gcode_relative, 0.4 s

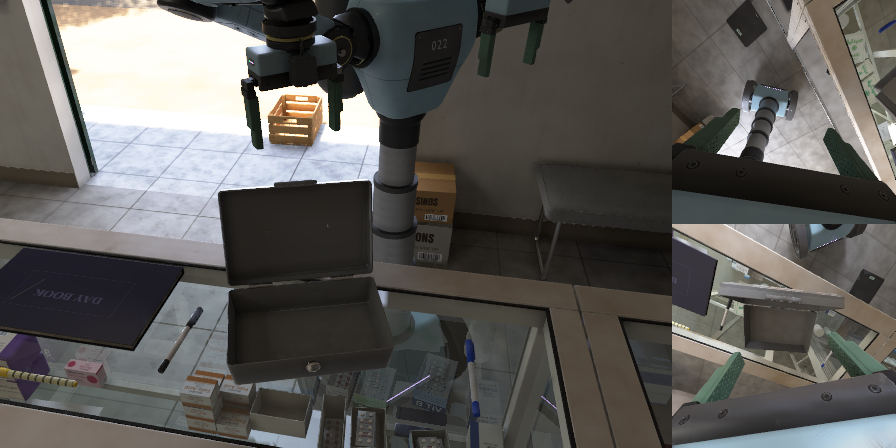R 353 -509 1328, 4 1 -100, 12 99 2, 110. L 351 -66 1344, 0 0 -100, 0 -100 0, 110. Camera 977 -870 1660, -68 47 -57, 57 82 0

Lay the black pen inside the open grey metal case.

T1 G91 G1 X-20.9 Y-56.8 Z-13.0 A2.3 B-2.2 C-10.3 S110.0
